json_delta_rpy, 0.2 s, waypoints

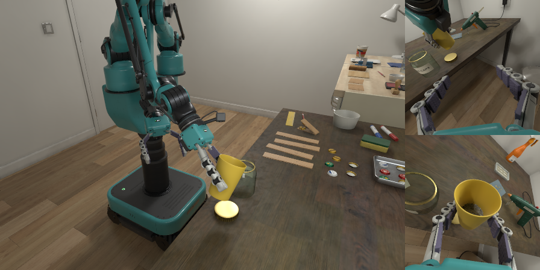R 696 -480 114, 72 -19 -67, 9 -93 36, 65. L 469 -434 88, 71 -57 -42, -62 -78 0, 106. Camera 903 -944 499, -45 77 -45, 86 51 0

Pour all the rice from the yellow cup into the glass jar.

{"right": {"position": {"x": -26.5, "y": 21.9, "z": 6.9}, "rotation": {"roll": -11.7, "pitch": 5.8, "yaw": 0.4}, "grip": 0.54}, "left": {"position": {"x": 0.0, "y": -0.1, "z": -0.1}}}
